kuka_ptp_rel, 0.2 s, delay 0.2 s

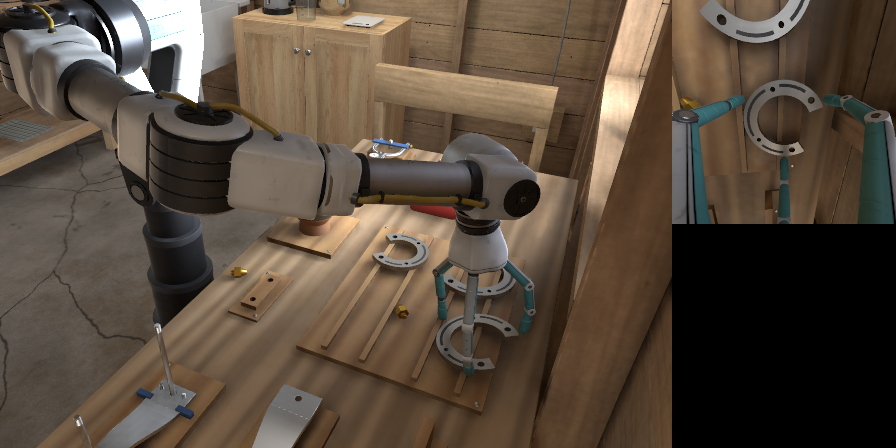R joints 86 20 -98 64 -95 72 -110, 670 -40 29, 14 2 -99, 90 -43 12, 133, tips 0 -73 199, 63 36 200, -63 37 199. Torso joints 395. Camera 754 -690 630, -39 75 -54, 89 47 1

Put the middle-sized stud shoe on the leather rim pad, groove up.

PTP_REL {A1 -0.02, A2 -0.04, A3 0.02, A4 -0.10, A5 0.02, A6 0.01, A7 -0.07}
GRIP(109.6)
SET_thumb({thumb_x 0.0, thumb_y 6.6, thumb_z 0.0})
SET_index({index_x 0.4, index_y 0.1, index_z -0.1})
SET_middle({middle_x -0.8, middle_y 0.0, middle_z -0.1})
